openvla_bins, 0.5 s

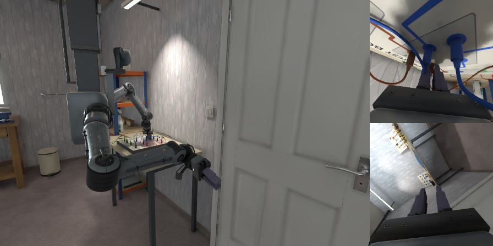R 120 229 702, 60 44 -66, 9 79 61, 25. L -344 127 1820, 1 55 84, -100 -2 3, 11. Base. Camera 1355, 2 -98 -20

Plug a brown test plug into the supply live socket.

128 128 128 128 128 128 69 127 130 127 132 128 129 1 128 128 128
